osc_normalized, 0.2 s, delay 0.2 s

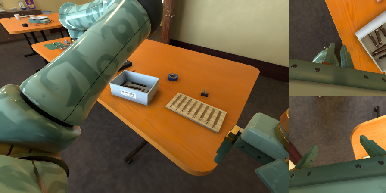R 438 -2 887, 0 -1 -100, 0 100 -1, 110. L 393 580 867, -1 0 -100, 87 -49 -1, 17. Camera 241 64 1147, 52 58 -63, 75 -66 0

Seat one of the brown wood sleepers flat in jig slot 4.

[0.000, 0.000, 0.000, 0.000, 0.000, 0.000, -1.00, 0.087, 0.007, -0.015, -0.011, -0.006, -0.367, 0.69]
